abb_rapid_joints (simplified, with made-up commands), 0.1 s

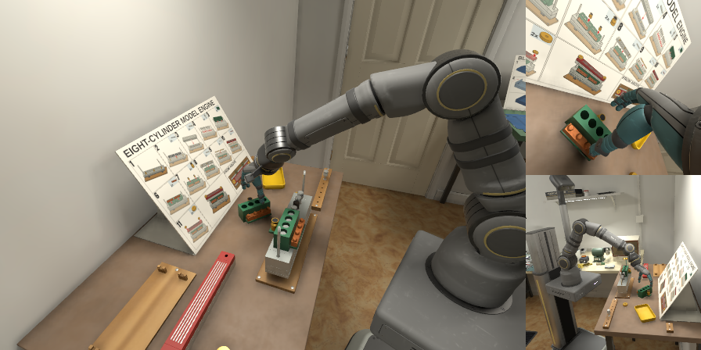R joints -13 26 4 99 -45 31 66, 562 101 79, -1 -2 -100, 96 -28 -1, 72, tips 13 -2 105, 20 82 106, 5 83 105. Torso joints 496. Base. Camera 151 532 521, 55 -63 -54, -76 -65 -1
MoveAbsJ [-13.5,25.6,4.1,99.4,-44.7,31.3,66.3], v10, fine, tool0;
g_MoveTo 72.0;
Set_thumb [12.6,-2.4,105.0];
Set_index [20.1,81.6,105.9];
Set_middle [5.5,82.6,105.5];
Set_torso [495.5];
Set_base [0.0,0.0,0.0];

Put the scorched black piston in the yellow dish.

MoveAbsJ [-1.5,14.4,14.3,103.4,-29.0,30.8,38.4], v500, fine, tool0;
g_MoveTo 59.5;
Set_thumb [12.6,2.7,104.1];
Set_index [19.9,76.0,104.9];
Set_middle [5.4,76.8,104.8];
Set_base [-0.1,-0.1,0.0];
